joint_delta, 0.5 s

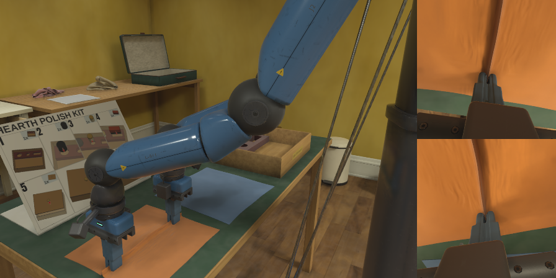R joints -33 19 54 0 -73 -36, 454 28 773, 0 0 -100, 93 -37 0, 2. L joints 1 20 52 -1 -72 -112, 533 225 773, 1 1 -100, -93 37 -1, 2. Torso joints 789. Base. Camera 221 773 1245, 17 -94 -31, -98 -18 -1

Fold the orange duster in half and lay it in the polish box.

R475434721449376533498 L513418743529389483499 B500500499
